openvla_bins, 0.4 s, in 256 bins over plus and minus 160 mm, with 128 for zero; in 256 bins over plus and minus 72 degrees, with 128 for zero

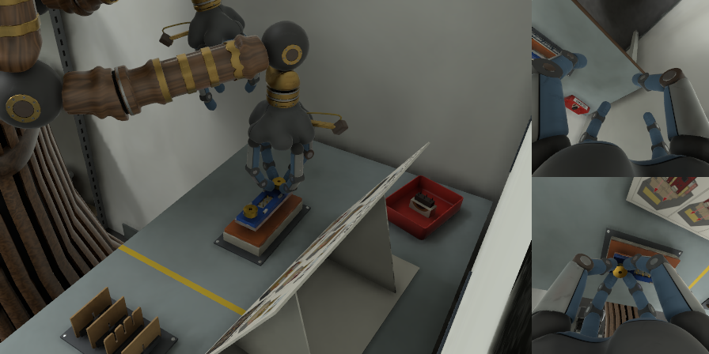R 26 6 998, -2 80 60, -87 28 -40, 22, tips 0 -21 178, 21 -1 177, 0 21 178, -21 -1 178. L -74 -211 1136, 27 83 49, -81 -9 58, 65, tips 0 42 179, 87 0 179, 0 -42 179, -87 0 179. Base. Camera 1485, 2 -80 -60

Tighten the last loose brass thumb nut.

128 126 126 128 124 125 31 128 124 130 132 128 130 129 134 131 122 128 131 128 128 128 128 128 128 85 128 128 128 128 128 128 128 128 128 128 128 128 128 128 128
